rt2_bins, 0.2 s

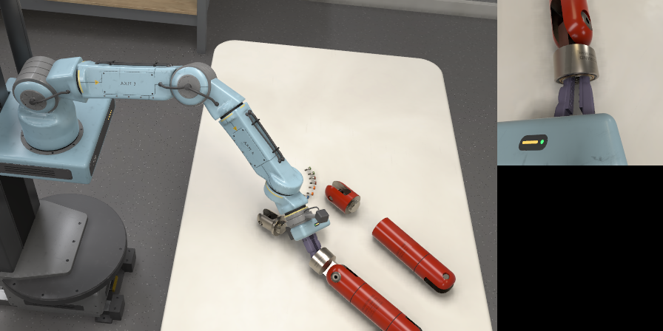R 796 -312 34, 50 -69 -51, -65 -70 31, 9. Base. Camera 627 -1206 1317, -1 67 -74, 99 8 6

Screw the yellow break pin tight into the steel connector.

0 128 128 128 139 118 126 243 128 128 128
